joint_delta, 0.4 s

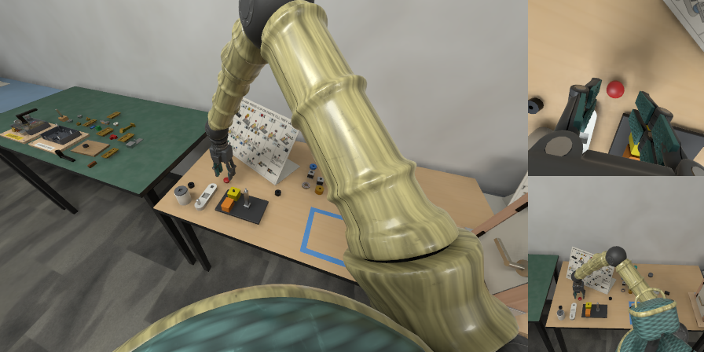R joints 125 -7 14 89 -12 -37 60, 803 -31 69, -1 0 -100, -59 -81 0, 54. Torso joints 648. Base. Head -16 45. Camera 129 -23 698, 68 -19 -71, -27 -96 0

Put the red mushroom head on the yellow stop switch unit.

R486497495491499511499500 B500500500 E501500
